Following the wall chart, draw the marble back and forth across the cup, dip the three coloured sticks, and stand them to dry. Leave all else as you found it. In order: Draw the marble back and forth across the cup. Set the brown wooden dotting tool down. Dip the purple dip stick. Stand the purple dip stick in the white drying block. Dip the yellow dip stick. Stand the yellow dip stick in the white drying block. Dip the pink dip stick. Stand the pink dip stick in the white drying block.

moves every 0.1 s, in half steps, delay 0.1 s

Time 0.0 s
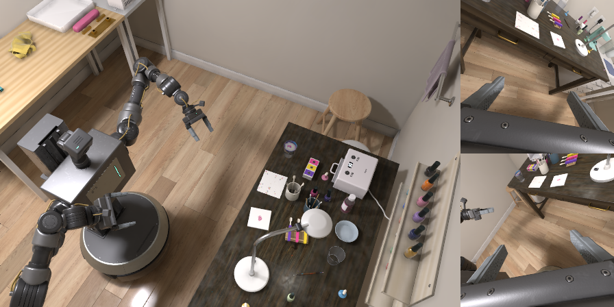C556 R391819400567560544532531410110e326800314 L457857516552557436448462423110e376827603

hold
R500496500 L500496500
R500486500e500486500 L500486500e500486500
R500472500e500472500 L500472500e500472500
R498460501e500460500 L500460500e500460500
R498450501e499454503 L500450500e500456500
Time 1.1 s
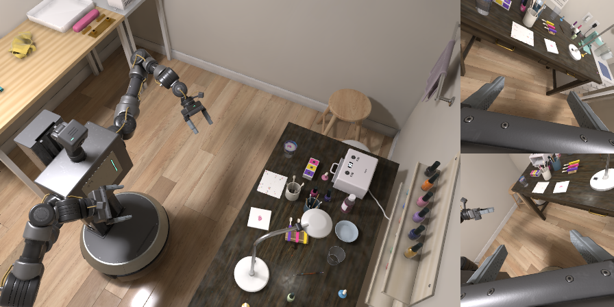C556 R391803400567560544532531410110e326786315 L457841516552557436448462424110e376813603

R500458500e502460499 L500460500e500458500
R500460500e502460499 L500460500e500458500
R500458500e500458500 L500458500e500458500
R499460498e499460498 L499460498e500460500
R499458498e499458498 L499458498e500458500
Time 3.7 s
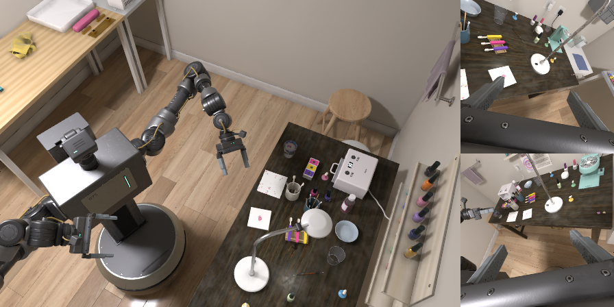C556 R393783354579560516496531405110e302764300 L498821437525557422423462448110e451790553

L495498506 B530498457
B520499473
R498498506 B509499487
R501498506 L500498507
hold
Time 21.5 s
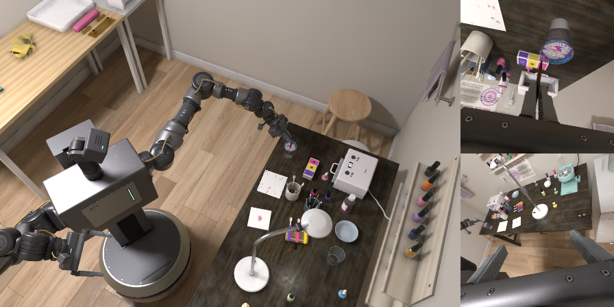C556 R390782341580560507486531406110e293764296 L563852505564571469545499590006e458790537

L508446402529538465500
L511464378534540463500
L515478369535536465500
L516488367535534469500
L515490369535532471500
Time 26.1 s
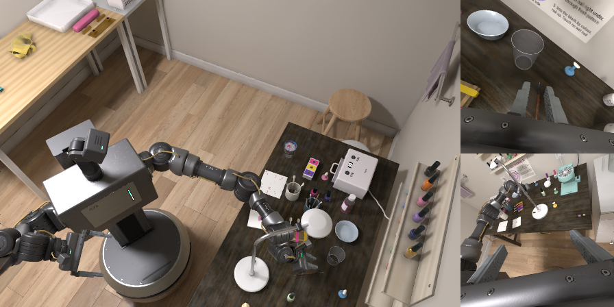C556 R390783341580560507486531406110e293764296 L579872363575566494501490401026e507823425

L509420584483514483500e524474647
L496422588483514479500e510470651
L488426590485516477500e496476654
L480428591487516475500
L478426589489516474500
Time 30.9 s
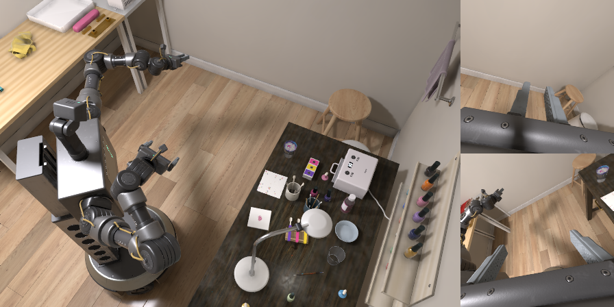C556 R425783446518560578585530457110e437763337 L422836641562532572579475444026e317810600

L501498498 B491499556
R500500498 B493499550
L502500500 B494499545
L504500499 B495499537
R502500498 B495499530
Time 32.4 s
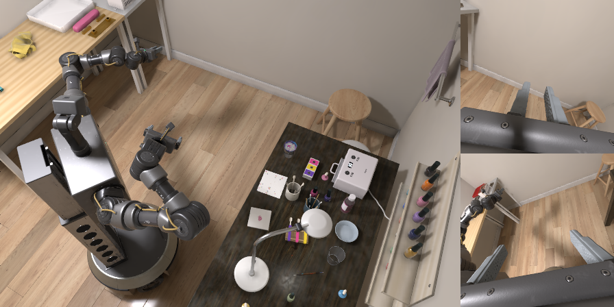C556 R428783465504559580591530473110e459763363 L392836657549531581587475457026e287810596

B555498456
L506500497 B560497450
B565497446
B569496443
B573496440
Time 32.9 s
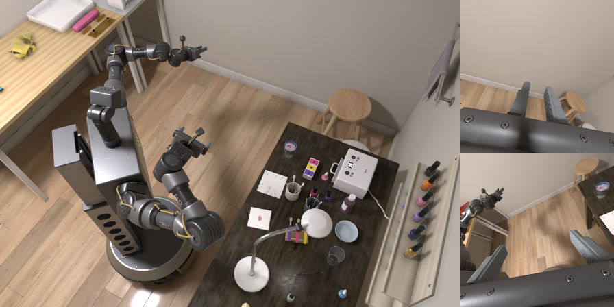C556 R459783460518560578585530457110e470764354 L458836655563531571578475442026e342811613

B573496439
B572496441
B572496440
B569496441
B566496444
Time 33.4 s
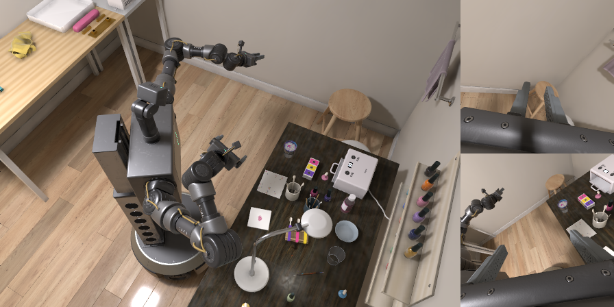C556 R496783446535560572573531439110e483764340 L539836636577532555563475426026e416811622

B562497449
B558497454
B552498458
B545498463
L496498501 B537498470
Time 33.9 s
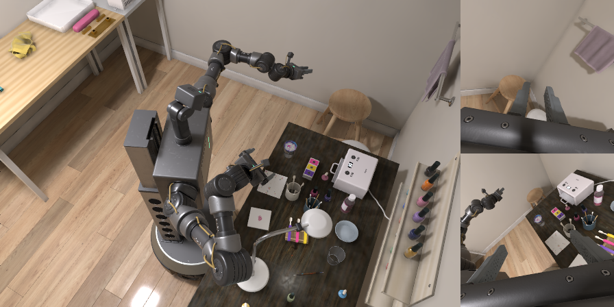C556 R523783428548560565561531427110e491764327 L600837608586532540549475416026e478811615

L494496502 B529499477
B520499486
R497498503 L494498505 B510499494
hold
hold
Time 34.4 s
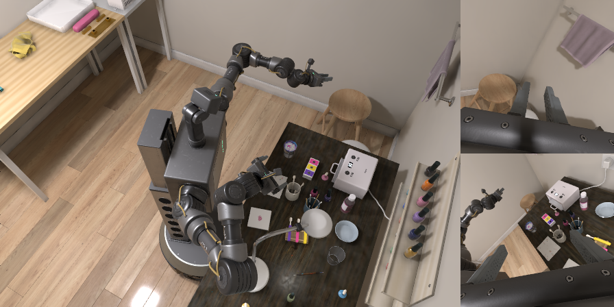C556 R532783421552560561556531423110e494764320 L620837596588532535543476413026e503810610

hold
hold
hold
hold
hold
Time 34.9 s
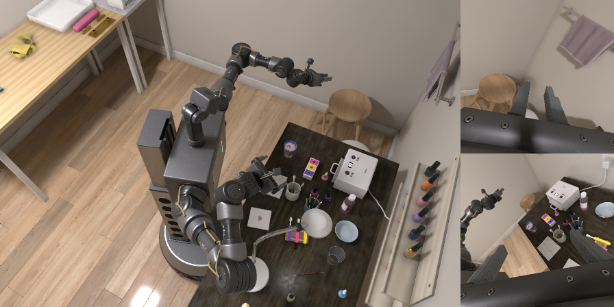C556 R531783421552560561556531423110e494764321 L620836595588532535543475413026e503810610

hold
hold
hold
B500500500 E494502
E474508
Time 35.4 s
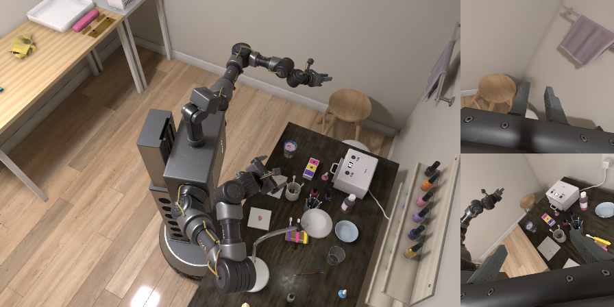C556 R531783421552560561556531423110e493764320 L620836595588532535543475413026e503810610

E444518
E409530
E379540
E359546
E351549
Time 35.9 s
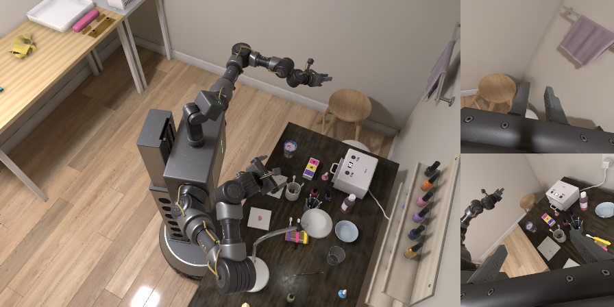C556 R531783421552560561556531423110e493764320 L620836595588532535543475413026e503810610

E359546
E378540
E409530
E446518
hold
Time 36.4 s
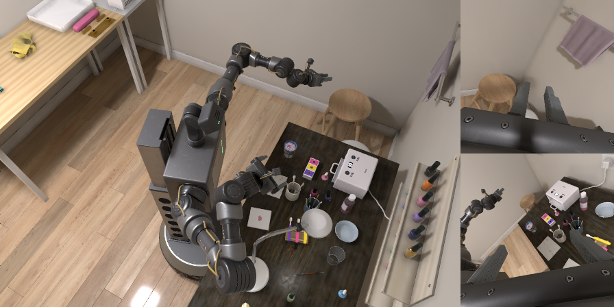C556 R531783421552560561556531423110e493764321 L620836595588531535543475413026e503810610

hold
hold
hold
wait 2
L490506474498510507500
L481512443496520514500
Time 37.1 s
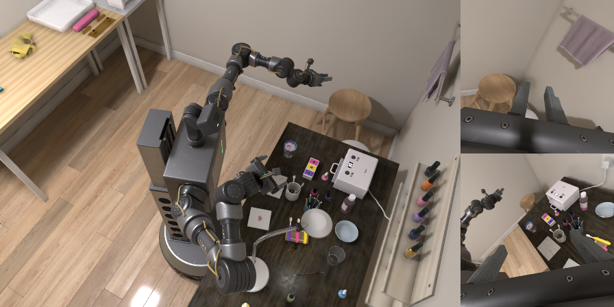C556 R531783421552560561556531423110e493764321 L619836595588531535543475413026e503810610

L473520408497528518500
L469524384500532515500
L467524372501536510500
L468520368502538508500
L468514366506538505500
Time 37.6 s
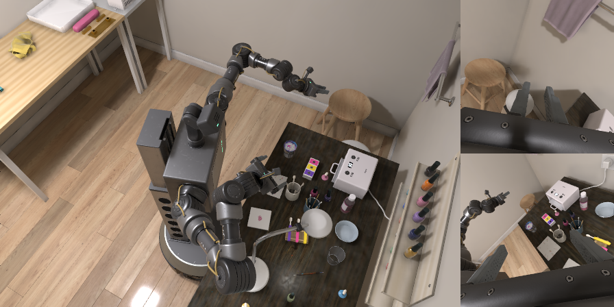C556 R531783421552560561556531423110e493764321 L613841572590542513524478405026e504810609

L468510368507538502500
L468506366508538500500
L468502368510538497500e541506478
L468498366512538497500
L466494368513538496500
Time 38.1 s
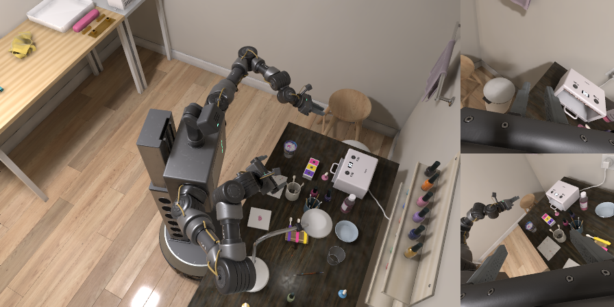C556 R531783421552560561556531423110e493764321 L605844538589543486492485402026e513813605

L466494366515538496500
L466494368517538495500
L466494368518538497500
L464494369520538496500
L462496369522540496500e587478419
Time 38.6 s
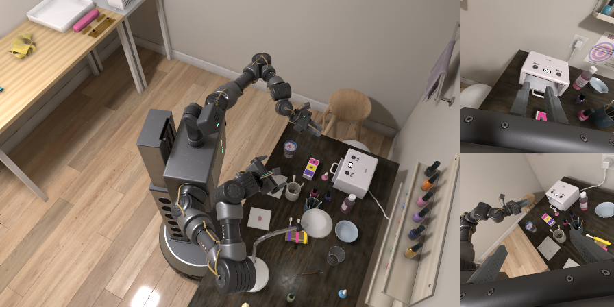C556 R531783421552560561556531423110e493763321 L596842502581544461457501410026e536814590

L460496370522540498500
L460500374525540499500
L459502372525540499500
L457508371526542503500
L457512373526542505500
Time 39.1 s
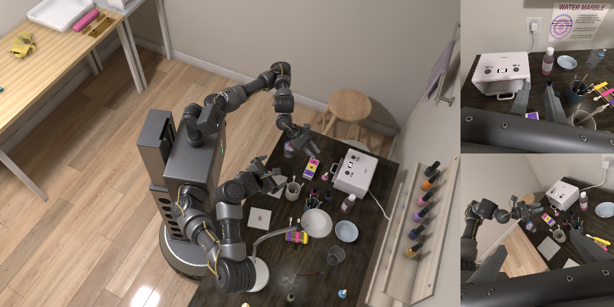C556 R531783421552560561556531423110e493764321 L587842472567551447431517429026e553808570

L456518375529544506500
L452524378529544508500e538474381
L451532381531544512500
L450540385529544514500
L450550392528542517500
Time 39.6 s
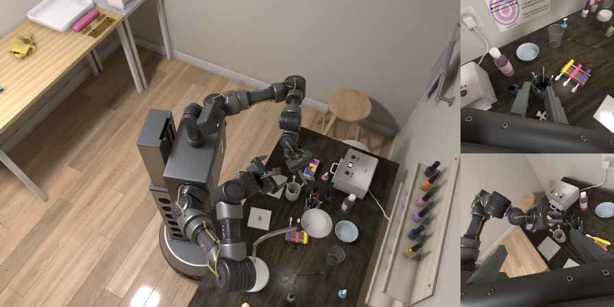C556 R531783421552560561556530423110e493763321 L576847440541570441409525466026e565802539

L450560398528540519500
L453572408527536521500
L454580413527534521500
L461586428523530521500
L467580445520524517500
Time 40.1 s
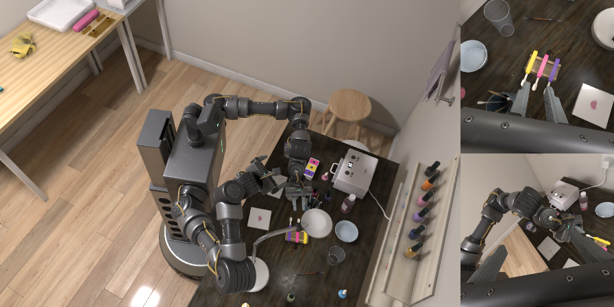C556 R531783421552560561556531423110e493763321 L564864415508587452401512504026e566805508

L478562467512516513500
L488538481507508509500
L494520493
hold
hold
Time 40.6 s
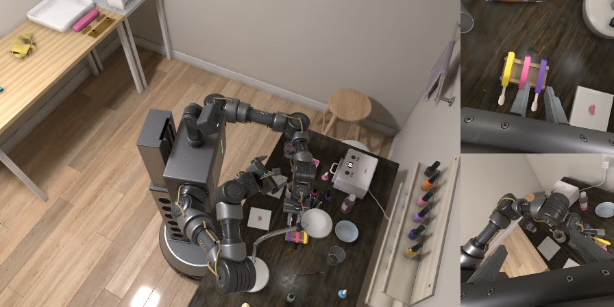C556 R531783421552560561556531423110e493763321 L559878406493592461402500517026e563811493

hold
hold
L495514491
L491530484
L488540481
L491538482
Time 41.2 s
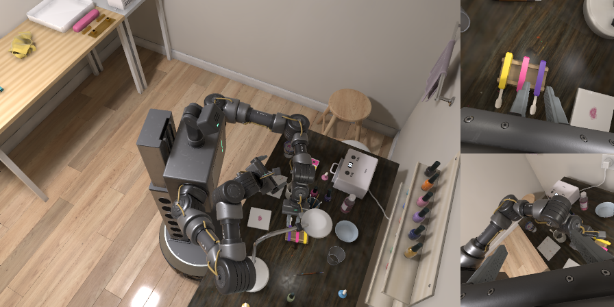C556 R531783421552560561556531423110e493764320 L558880404493592461401500517026e563813492

L494534487
L498526492
L499524496
L499520496
L499512496
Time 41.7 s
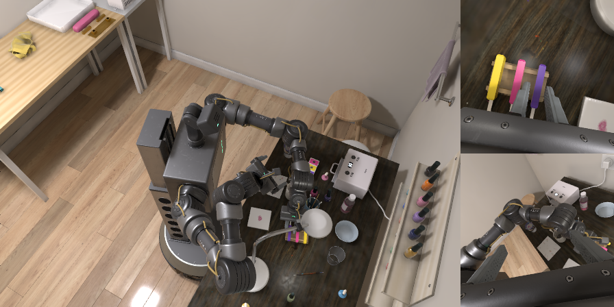C556 R531783421552560561556531423110e493764321 L556889401493592461401500517026e561818489

hold
hold
L501500502502500499474
hold
hold
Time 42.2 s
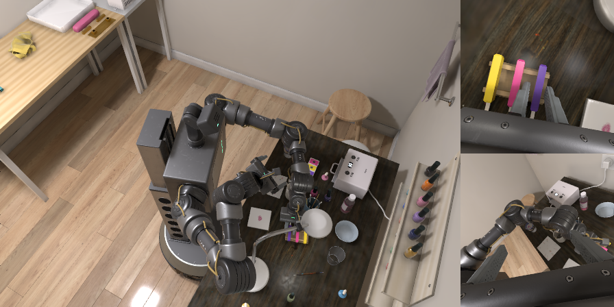C556 R531783421552560561556531423110e493764321 L556890401493592462401500517026e561819488

hold
hold
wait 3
L498474501
L497450503498500501500
L485426515493498506500
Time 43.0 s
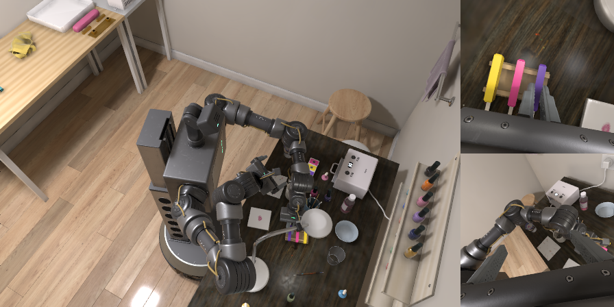C556 R531783421552560561556531423110e493764321 L556889401493592462401500517011e561818488

L468420532489494512500
L455418561485490515500
L447428584484490515500
L448438600484492515500
L454446609484494515500
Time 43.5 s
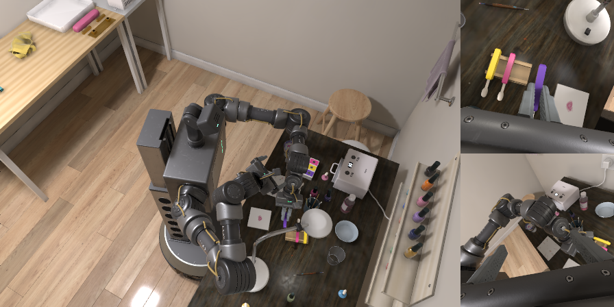C556 R531783421552559561556531423110e493764320 L548870412489587452401494512011e566813504

L465454616484494515500
L475460622483494513500
L485468623482496511500
L492472625482496509500
L501478625481498507500e437518672
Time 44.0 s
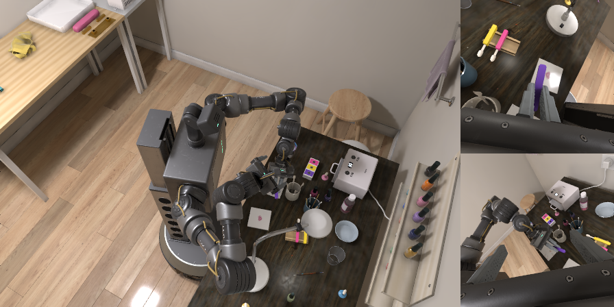C556 R531783421552559561556531423110e493764320 L540858441484578439401485508011e564817541

L507482627483500507500e418514671
L516486627483500505500e400508666
L519490626483502505500
L524494626482502503500
L527496623482504501500
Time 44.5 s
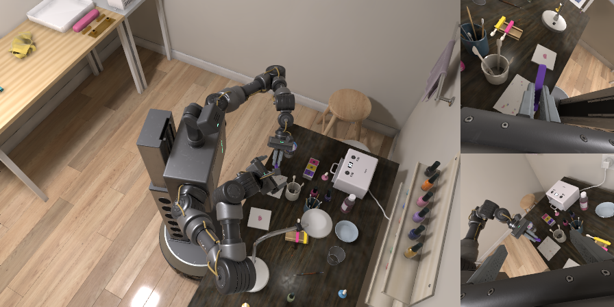C556 R531783421552560561556531423110e493764320 L542854472481566428402482509011e543820582

L532502624481504499500
L533506622481506499500
L532512620479510498500
L532516611479512498500
L528520583481510499500
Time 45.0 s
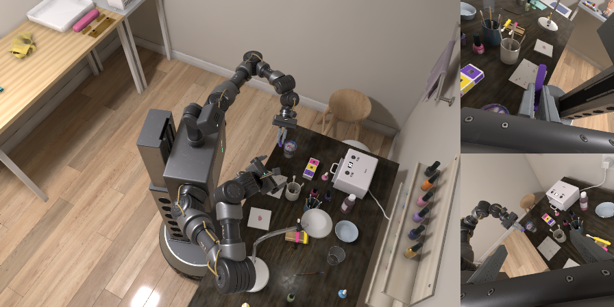C556 R531783421552560561556531423110e493764320 L550855507476551418403485519011e514817605

L521520552485510500500
L510516520492508500500
L503506503
hold
hold
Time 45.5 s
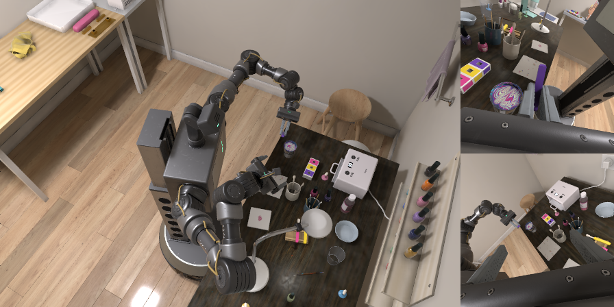C556 R531783421552560561556531423110e493764320 L554858516472544415404487525011e514818605

hold
L512498478492500502500
L527492455485500504500
L539488435479500506500
L545488427476498509500
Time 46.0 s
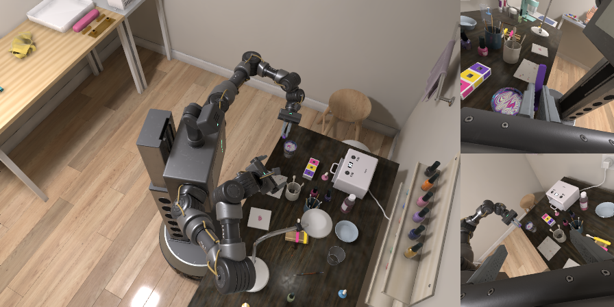C556 R531783421552560561556530423110e493764321 L556857512471539413404487526011e517820603

L544492429476498509500e550538463
L540500443477498507500
L527512471485498504500
L513526501492498502500
L505528517498500501500
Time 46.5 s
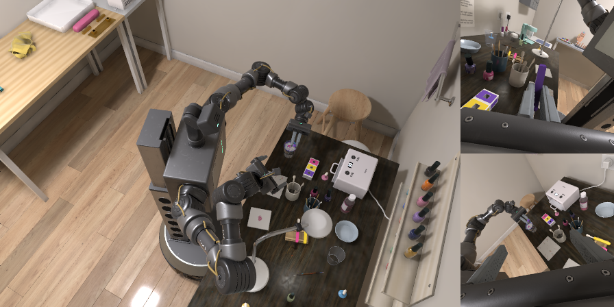C556 R531783421552560561556531423110e493763321 L566857497469521407405486528011e527829594

L501524518
L502520514
L499520513
L499520513
L501520512
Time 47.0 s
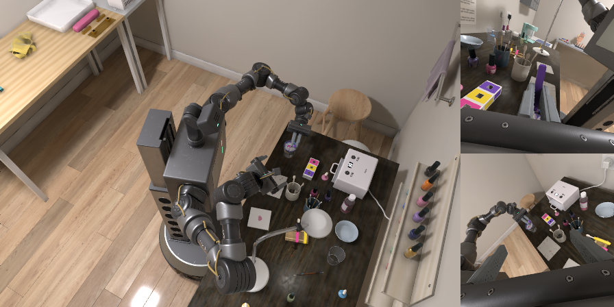C556 R531783421552560561556531423110e493764321 L567863501469520407405486528011e527830594

L500518508
L501518502
L500512500
hold
hold
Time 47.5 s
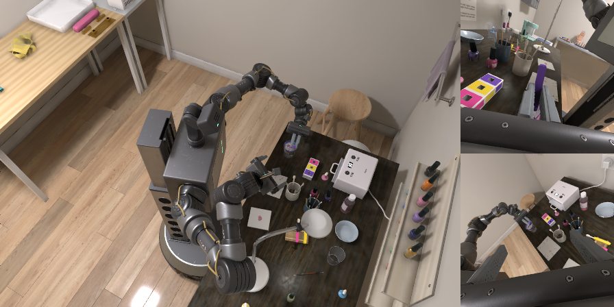C556 R531783421552560561556531423110e493764320 L567867503469520407405486528011e528831594

hold
hold
hold
hold
L499490498
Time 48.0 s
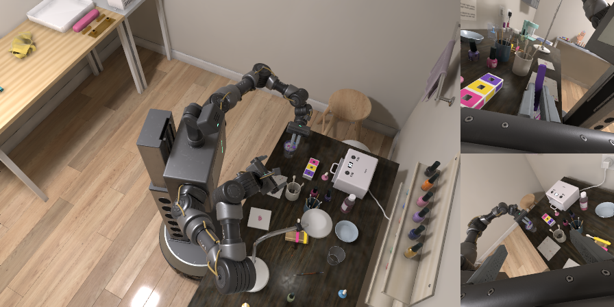C556 R531783421552560561556531423110e493764321 L567867503469520407405486528011e527830594

L499480496
L497472490
L497468482
L497464476
L499460473501500504500
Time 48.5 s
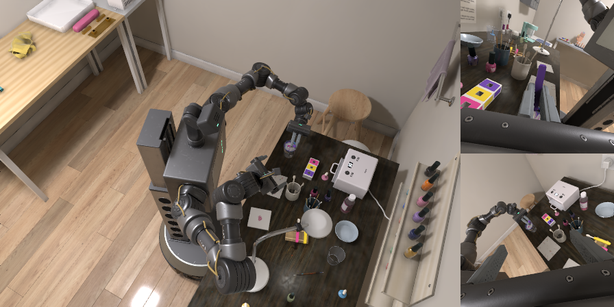C556 R531783421552560561556531423110e493764321 L567862501469520407405486528011e527829594

L497464474507496519500
L498472480515492539500
L501482487525490557500
L504490493530488568500
L507496496533484572500
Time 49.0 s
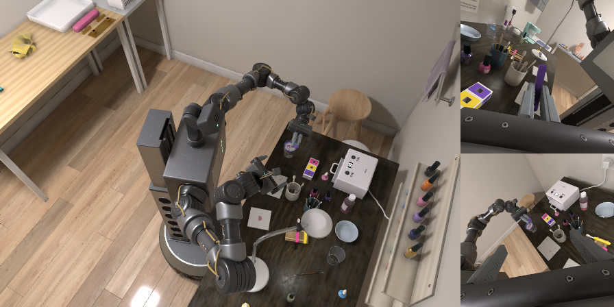C556 R531783421552560561556531423110e493764321 L566855496468521408410461522011e529829593

L507500496535484571500
L507500496535484571500
L507500496536482573500
L509502495535480571500
L511504495537480571500
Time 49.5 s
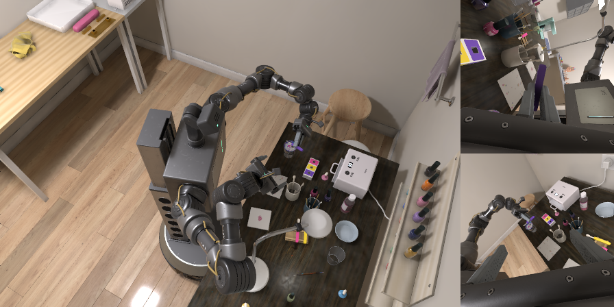C556 R531783421552560561556531423110e493763321 L568854495466528410451413492011e533829589

L511504495537480571500
L512506492537478571500
L514508492537476571500
L514508490536476569500
L515510487538476568500e524486476
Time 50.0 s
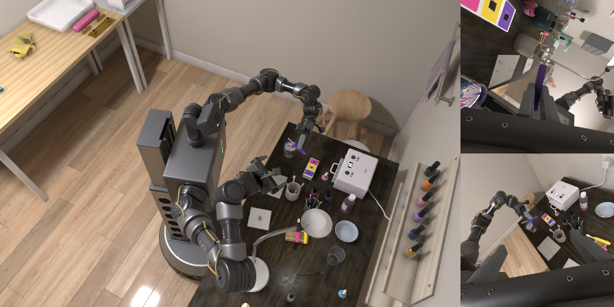C556 R531783421552560561556531423110e493763321 L571856493463533413514410459011e539830584

L516512485538474568500e525482478
L520514482538474568500e523482472
L521518479536472569500e527486471
L524524474537472571500e531490462
L527528471536472567500e533494457
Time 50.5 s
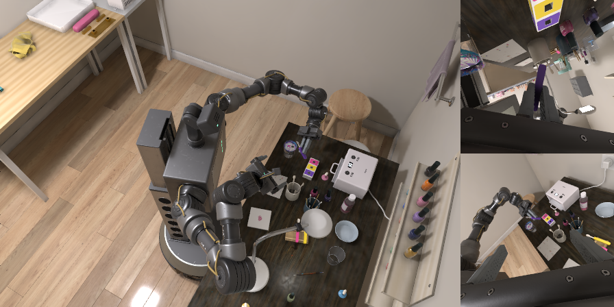C556 R531783421552560561556531423110e493763321 L576859489461538416569452446011e546827577

L527534471531478556500e532496451
L522534477521482544500e526504459
L513522488512490526500
hold
hold
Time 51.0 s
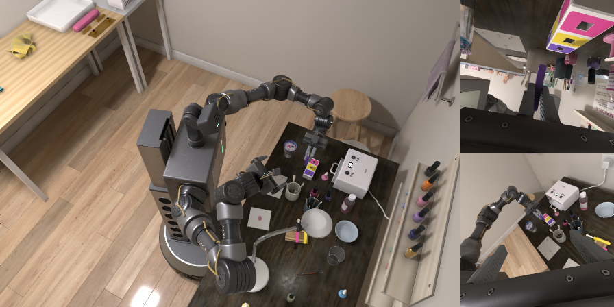C556 R531783421552560561556531423110e493763321 L582866483458538418589500454011e553826567

L498500501
hold
L505506490
L518514476
L522522467
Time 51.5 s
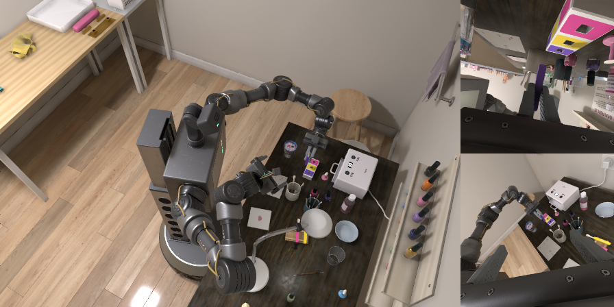C556 R531783421552560561556531423110e493763320 L582867483458538418589500455011e553826566

L520528469500498500500
L513528482
L506526492
L502522499
L500520500
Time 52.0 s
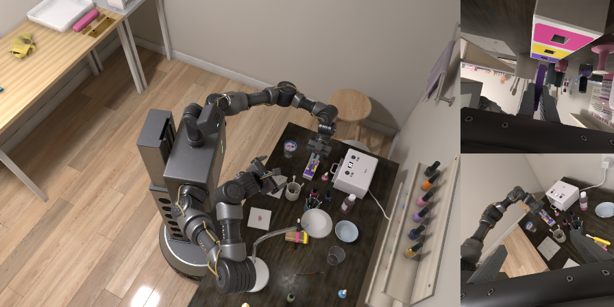C556 R531783421552560561556531423110e493763320 L586873477459538417589500455011e557828558

L500518500
L500518500
L500518500
L500520500
L500516500
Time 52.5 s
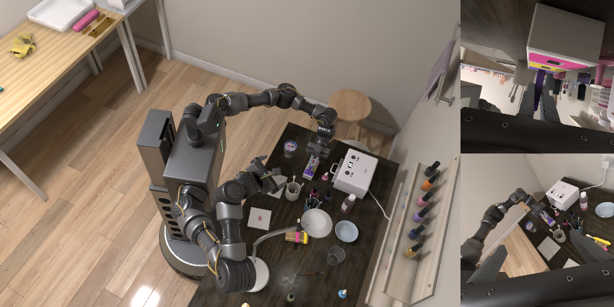C556 R531783421552560561556531423110e493763320 L586878477459538417589500455011e557830557

hold
hold
hold
hold
L500500500500500500515
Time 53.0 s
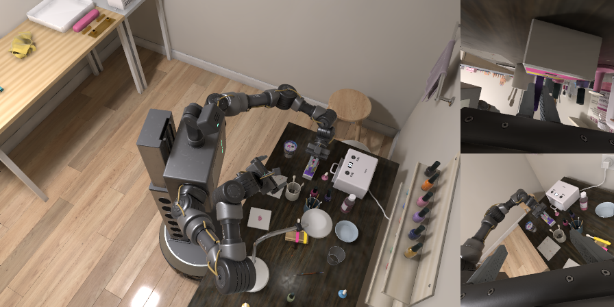C556 R531783421552560561556531423110e493763320 L586880477459538417589500455011e557831556

hold
hold
hold
hold
hold
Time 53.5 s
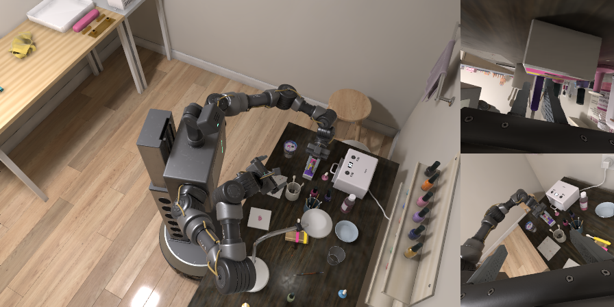C556 R531783421552560561556531423110e493763320 L586880477459538417589500455026e557831556

L501498504
L510490520
L519476538499500496500
L525452549495500483500
L522432546488502466500
